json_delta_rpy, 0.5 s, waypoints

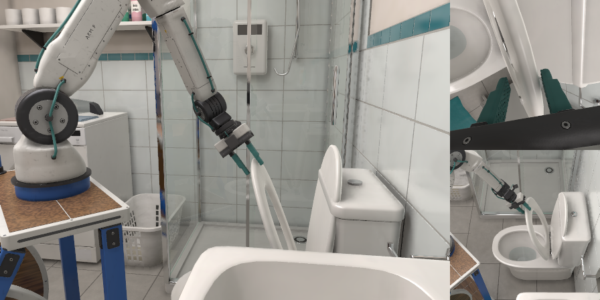R 763 -179 839, 36 -50 -79, 56 -56 61, 42. Camera 77 -977 1117, 58 79 -21, 81 -59 -1

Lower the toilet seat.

{"arm": {"position": {"x": -75.4, "y": 74.0, "z": -71.2}, "rotation": {"roll": 1.0, "pitch": 1.3, "yaw": -0.2}}}
